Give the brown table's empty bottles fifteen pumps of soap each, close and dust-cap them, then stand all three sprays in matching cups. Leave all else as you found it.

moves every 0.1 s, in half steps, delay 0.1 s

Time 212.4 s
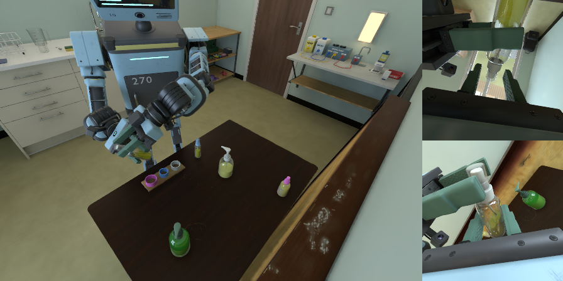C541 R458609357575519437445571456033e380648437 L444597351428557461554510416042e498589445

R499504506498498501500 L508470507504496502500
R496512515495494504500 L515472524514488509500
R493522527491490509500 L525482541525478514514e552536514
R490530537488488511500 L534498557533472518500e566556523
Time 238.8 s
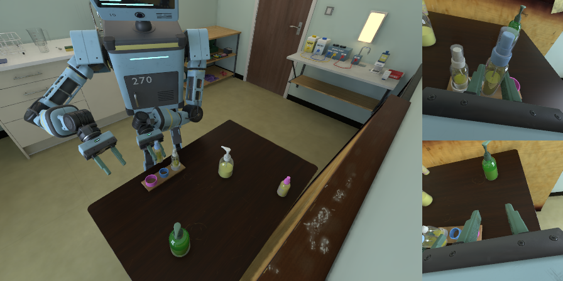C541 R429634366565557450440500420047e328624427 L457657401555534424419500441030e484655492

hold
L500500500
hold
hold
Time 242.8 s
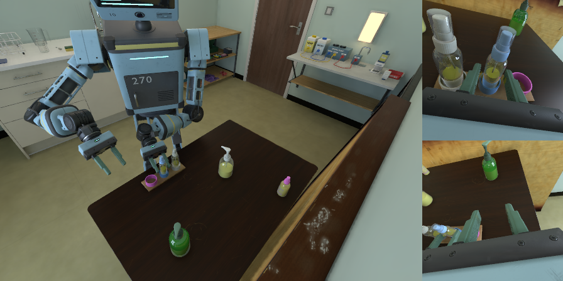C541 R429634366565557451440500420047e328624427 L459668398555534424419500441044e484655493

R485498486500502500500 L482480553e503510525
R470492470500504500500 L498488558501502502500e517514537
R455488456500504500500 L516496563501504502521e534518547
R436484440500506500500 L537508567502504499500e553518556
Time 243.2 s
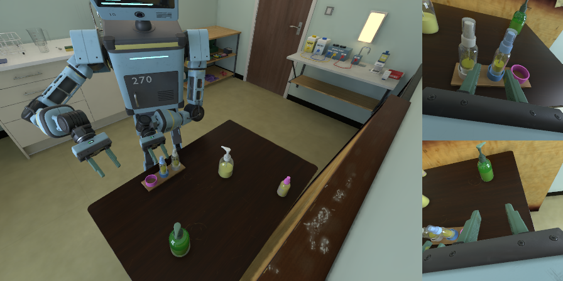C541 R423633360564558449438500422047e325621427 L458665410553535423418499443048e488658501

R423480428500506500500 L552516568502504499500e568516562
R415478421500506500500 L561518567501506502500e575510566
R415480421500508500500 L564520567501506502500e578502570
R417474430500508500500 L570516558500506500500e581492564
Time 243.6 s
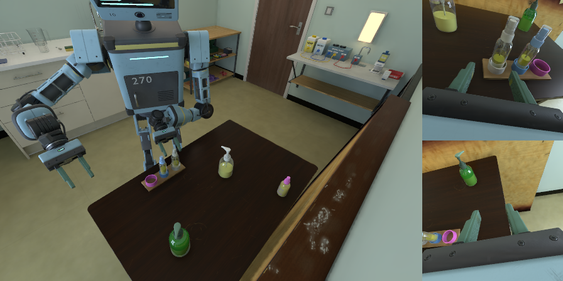C541 R405628343561558446434500425047e320614427 L471669425550536421416499447065e504660515

R424472446 L577512545502504499500e583484556
R430466462500504500500 L590510526503504500500e587476545
R438460479 L599506507e589468534
R440456492 L609502493500502500500e589460524
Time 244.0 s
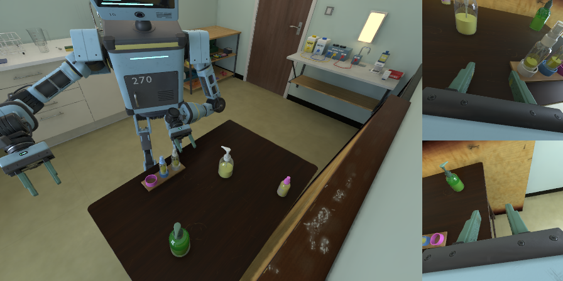C541 R390621334560557445432500427047e316608427 L490671432547537420414500449065e523655525

R443454500 L614500484500502500500e590452521
R445454503 L616500482500504500500e585446522
R445454503 L616500482e578442522
R445452503 L616500482501502502500e571440520
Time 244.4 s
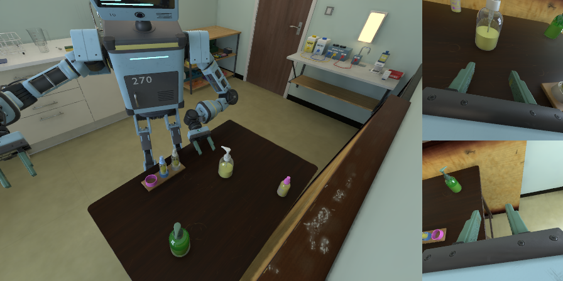C541 R378611334560558444432500427047e310602430 L515671428545537419413500452065e541644530

R444452504 L616500482e563438519
R445454503500498500500 L614500484502502499500e555440517
R445452503 L616500482502504499500e548440515
R451458504 L614502479e540446511
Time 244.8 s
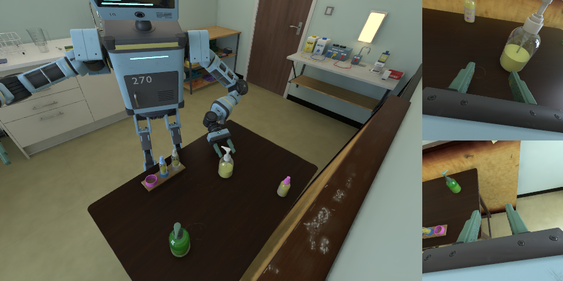C541 R366600335560557445433500426047e306596432 L540671424543538418412500453065e554630534

R460462507 L610498474500504500500e532454504
R485474511 L603496465
R516492515500502500500 L595494451501504502500
R539506519 L576492445501504502500
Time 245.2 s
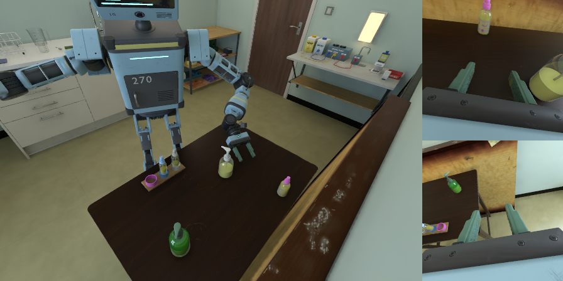C541 R362595338560557444432500426047e304594434 L563670417541539417410500456065e559623532

R551516520500502500500 L554492446500504500500
R556520519500502500500 L541494448502506499500e514476451
R561522520500502500500 L540494446503504500500e526448434
R564522520500502500500 L544490445501504502500e524438428
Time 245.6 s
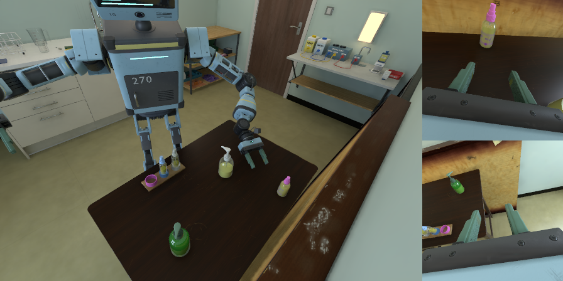C541 R374599342559558443431500428047e305595434 L574669405538539416409500459065e562617521

R565524522 L543494444501504502500e514446431
R566524523500502500500 L545490443502504499500e504456430
R569528524 L545492440503504500500e495468432
R568522522499502498500 L542488442501504502500e491478440
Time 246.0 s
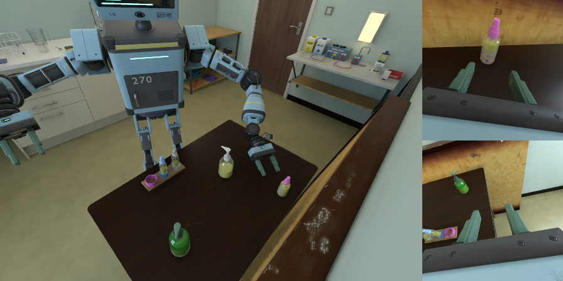C541 R389604347558558443430500429047e308599432 L584667392535540415408500462065e563608506

R549518516 L529494459e491490457
R527510510 L518498477502502499500
R511502505500500500500
L500498497
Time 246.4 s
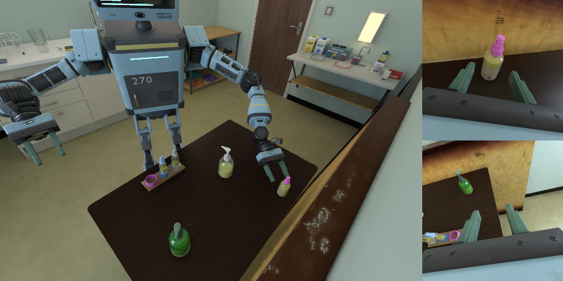C541 R396607349558557442429500429047e311602430 L589666386534540415407500463065e562607500

hold
hold
hold
hold
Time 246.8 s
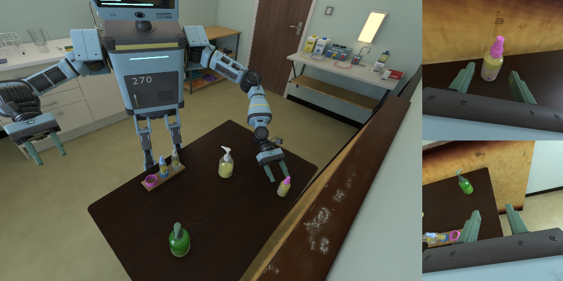C541 R396607349558557442429500429047e311602429 L589666386534541415407500463065e562606499

L498502501
hold
hold
hold
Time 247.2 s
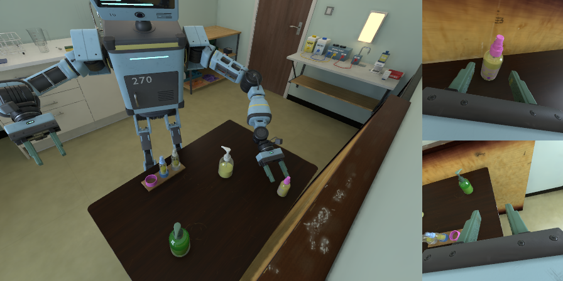C541 R396607349558557442429500429047e311602430 L589666386534541415407500463065e562607500

L504506492
L510512483
L512518469e477512462
L516518461498500501500e468516449
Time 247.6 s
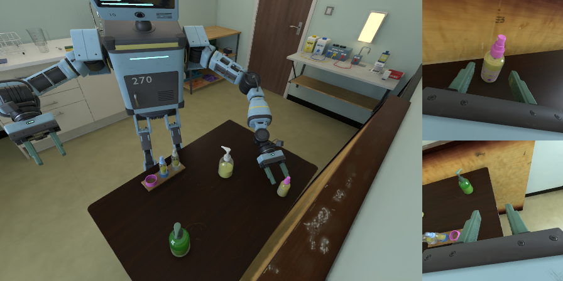C541 R396607349558557442429500429047e311602430 L590668382533541415407500463065e559609495

L516518461e464522450
L514518468
L510512476
L507506485
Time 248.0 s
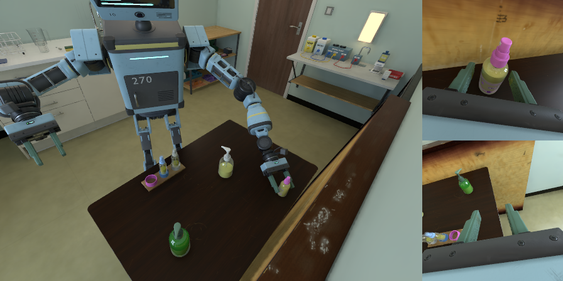C541 R396607349558557442429500429047e311602430 L593672375533540415407499464065e551614486

hold
hold
hold
L500500500500500500469
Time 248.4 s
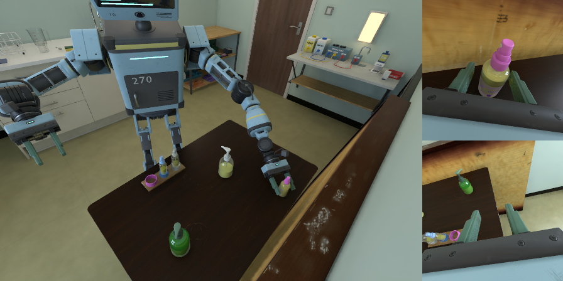C541 R396607349558557442429500429047e311602430 L594672374533540415407499463065e550615485

hold
hold
hold
hold
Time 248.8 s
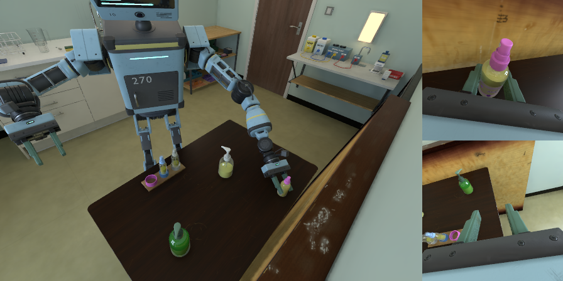C541 R396607349558557442429500429047e311602430 L594672374533540415407500463038e550615485

hold
hold
hold
L500490500
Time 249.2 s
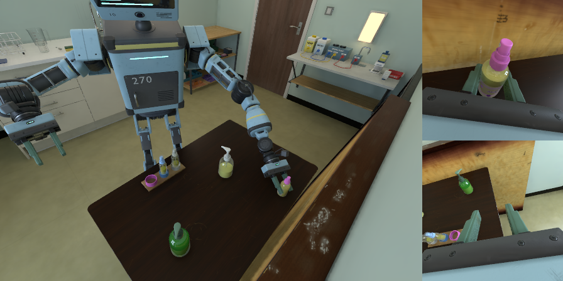C541 R396607349558557442429500429047e311602430 L594672374533540415407500463038e550615485

L498478501
L490466507
L478464521
L461470541
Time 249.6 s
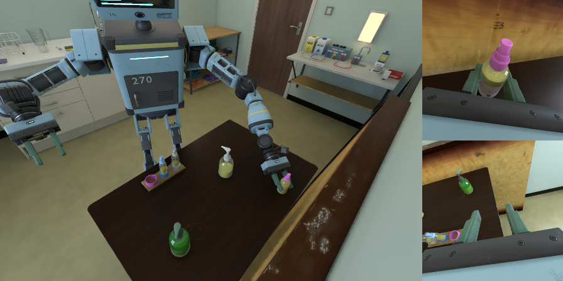C541 R396607349558557442429500429047e311602430 L591666376533540415407500463038e556606488

L444478556e545450551
L428490567e538456552
R500500500 L415498577500500500500e530468552
L410502580e523484552
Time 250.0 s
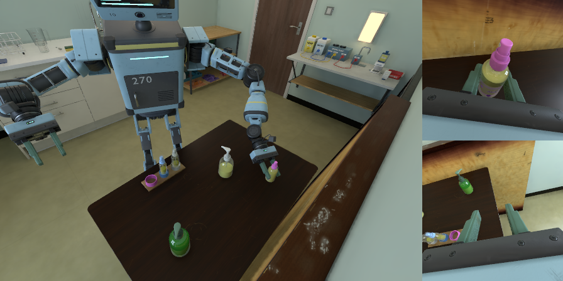C541 R396607349558557442429500429047e311602430 L576663390534540415407500463038e565597500

L408502581500500500500e516494550
L410502580e512500543
L410502580500500500500
L410502580500498500500
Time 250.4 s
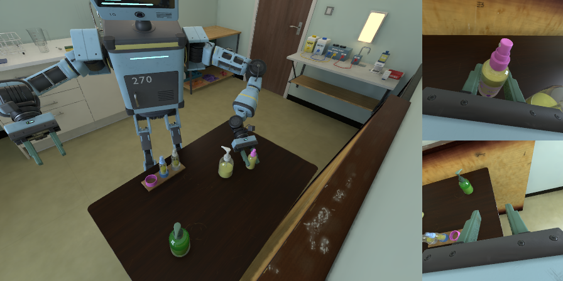C541 R396607349558557442429500429047e311602430 L557664408534541415407500463038e568596510

L409498576
L410494560e497514502
L409488539e492516479
L413476506e485518456
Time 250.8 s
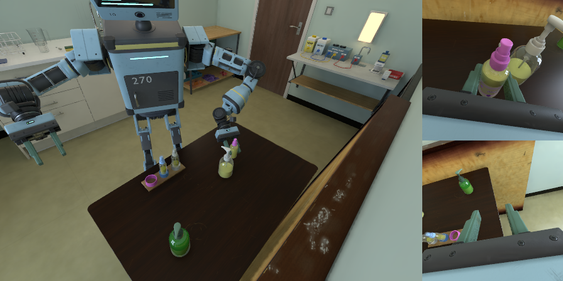C541 R396607350558557442429500429047e311602430 L537663422535541416408500462038e567600511

L414470481500498500500e477530448
L430468469e474556474
L451476474e474578512
L469484481e471586528
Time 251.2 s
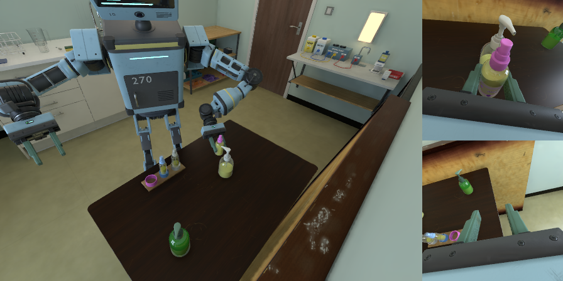C541 R396607349558558442429500429047e311602430 L522657417536542416408500461038e562611506

L475480479e468576524
L473482480497500500500e465566510
L472480478e464556499
L458474469e450562482
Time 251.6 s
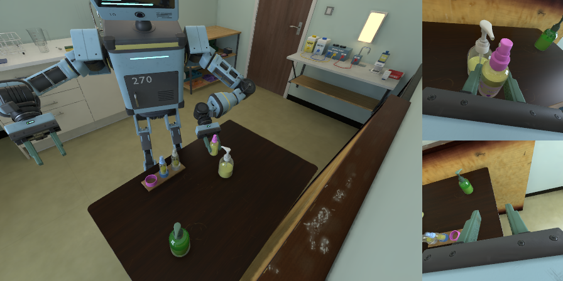C541 R396607349558557442429500429047e311602429 L516653413536541416408500460038e555625509

L433460452500498500500e427568451
L415452441500496500500e414558422
L407448437e404546412
L407448437499498498500e385548423
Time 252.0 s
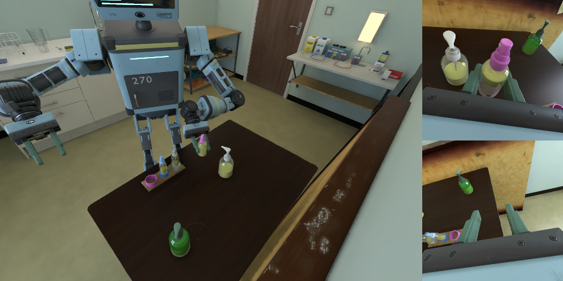C541 R396607349558557442429500429047e311602430 L499644401538541417409500459038e537638495

L410448437e365550437
L411448439498498501500e352542447
L408448438498498501500e343526451
L408450438e342510457
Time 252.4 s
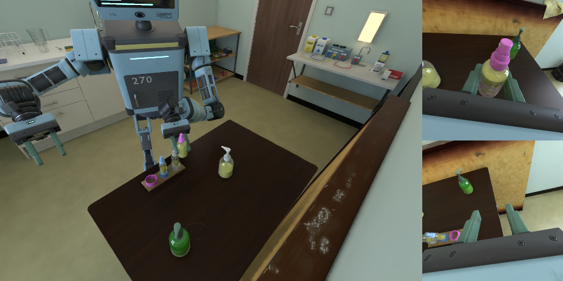C541 R396607349558557442429500429047e311602430 L480633387539541418410499457038e505646482

L409452440499498498500e365484454
L415466451e405468455
L422486465497498500500e441468464
L433524487e468486486
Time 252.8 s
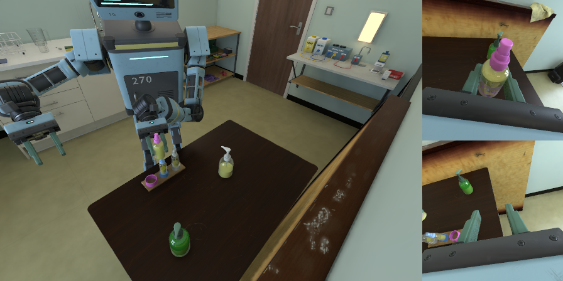C541 R396607349558557442429500429047e311602430 L461626377541541418410500455038e483641473

L444556511e489506505
L452582530e497522527
L458600541e495530538
L462594540e499526536
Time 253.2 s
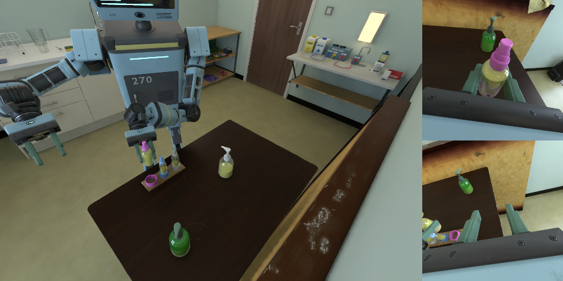C541 R396607349558557442429500429047e311602430 L450642382541540418410500455038e481645477

L467588536501500502500e497522530
L474570529e497514520
L484546519e501506509
L491524509e502502503
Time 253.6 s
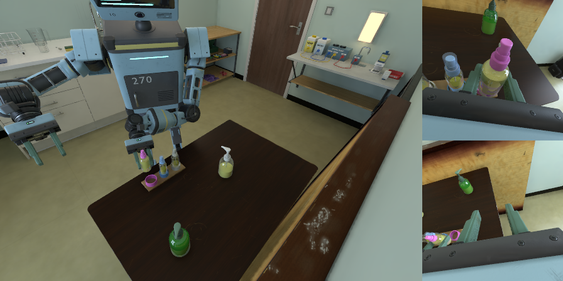C541 R396607349558557442429500429047e311602430 L444658388541540418410499455038e481648482

L495510504
L498502501
hold
hold
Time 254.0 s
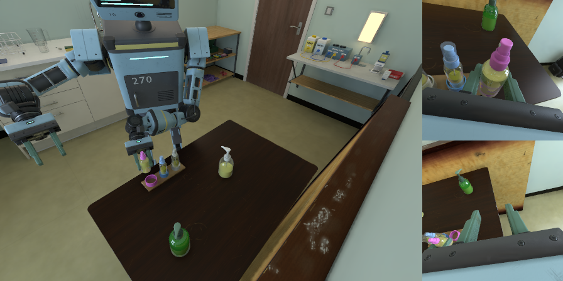C541 R396607349558557442429500429047e311602430 L444659388540541418410499455038e481648482

hold
hold
L500498500
hold
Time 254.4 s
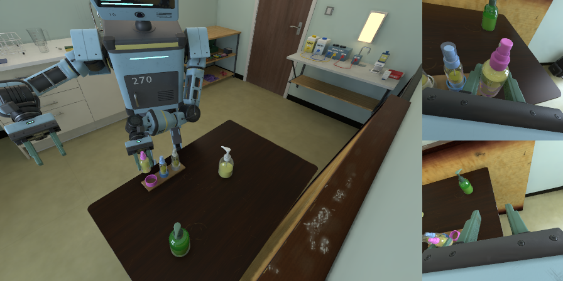C541 R396607349558557442429500429047e311602430 L444659388540541418410499456038e481648482

hold
hold
hold
hold
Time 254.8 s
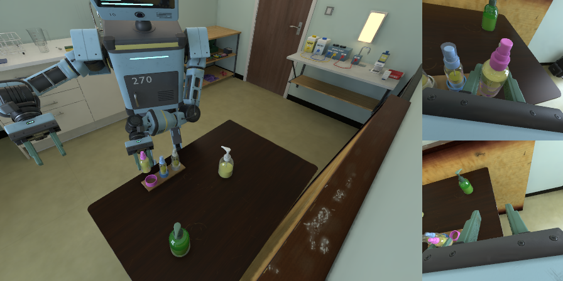C541 R396607349558557442429500429047e311602430 L444659388540541418410499455038e481648482

hold
hold
hold
L506500491
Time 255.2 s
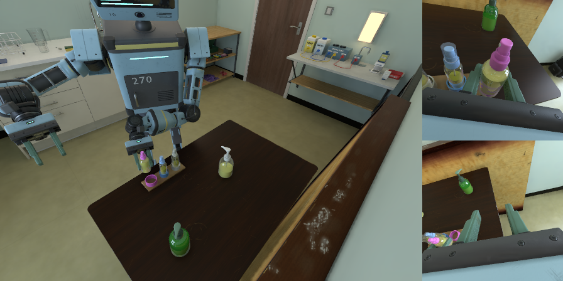C541 R396607349558557442429500429047e311602430 L444659388540541418410499456038e481648482

L514504482499500498500
L523510474
L526516468
L520526473499500498500e507494490
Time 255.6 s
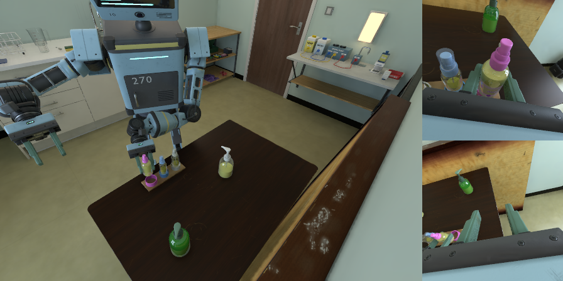C541 R396607349558557442429500429047e311602430 L448661383541540418411500455038e482648480

L509536486e504496495
L504538495
L502534499
L500524500
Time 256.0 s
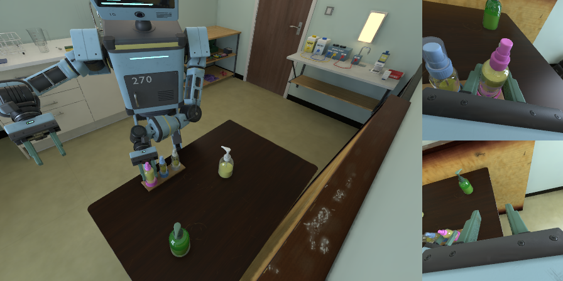C541 R396607349558557442429500429047e311602430 L450669381541539418410500455038e482647480

L500512500
L498504501
hold
hold
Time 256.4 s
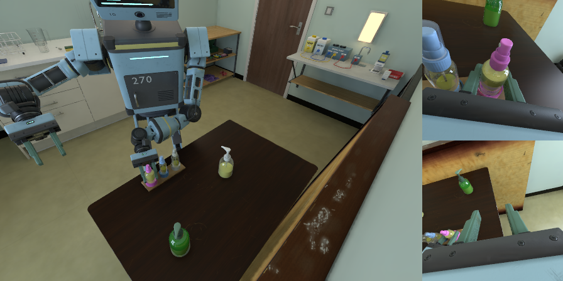C541 R396607349558557442429500429047e311602430 L450670381541539418410500455038e482648481

hold
L500502500501498502514
hold
L500500500500500500500
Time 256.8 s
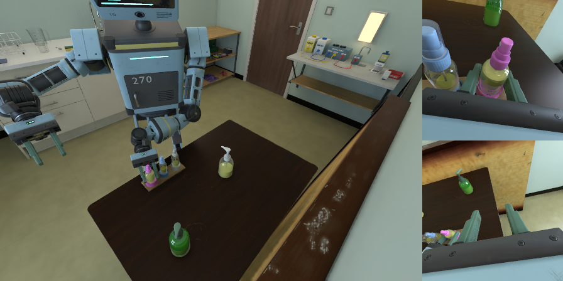C541 R396607349558557442429500429047e311602430 L450671381541540418411500455052e481648481

hold
hold
L498498504
L495494511
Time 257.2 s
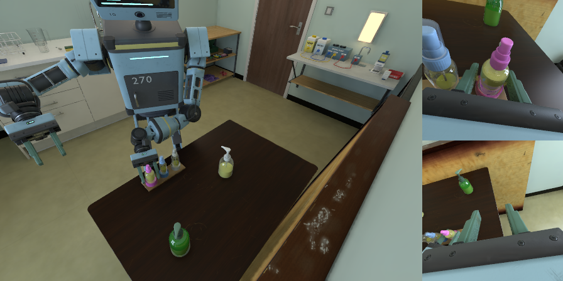C541 R396607349558557442429500429047e311602430 L450670381541539418411500455052e482648481

L489490523
L485484533e504510512
L480474547e505512516
L478466558e502514523
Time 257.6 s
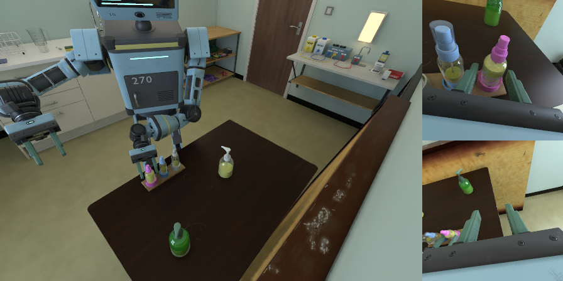C541 R396607349558557442429500429047e311602430 L446666389541540418411500455052e482650484

L480458557e498512521
L481450549e495508514
L485450533e491502504
L489452518e490496497
